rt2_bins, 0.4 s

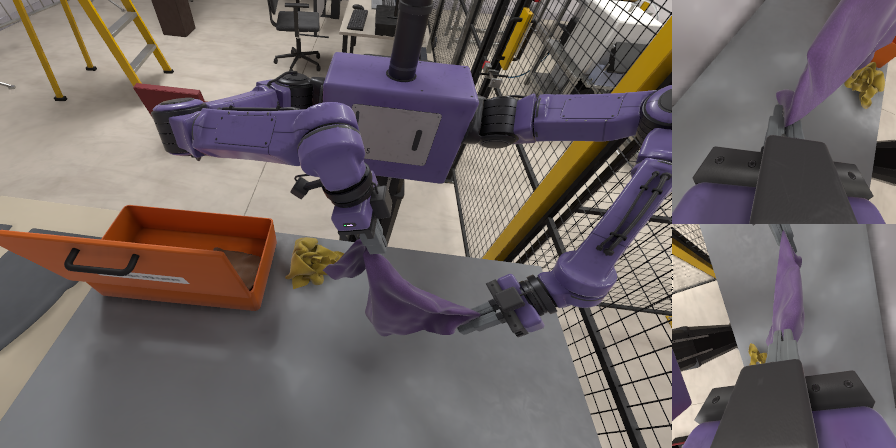R 461 -17 1235, 3 42 -91, 100 -7 0, 2. L 511 178 1082, 26 -73 -63, -95 -31 -4, 6. Base. Camera 764 -62 1657, -62 -5 -78, -14 99 4

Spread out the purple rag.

0 128 123 111 132 127 123 249 123 142 160 152 135 120 245 128 128 128
